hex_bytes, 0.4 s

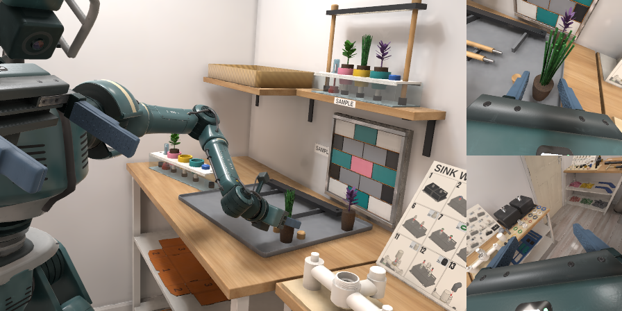R -120 93 356, 86 40 -32, -35 0 -94, 110. L 172 451 1134, 70 43 57, 64 0 -77, 58. Base. Camera 517, 1 24 97, 100 -5 0

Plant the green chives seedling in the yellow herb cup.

8008008008008008000008007FE80580080080083A800800800
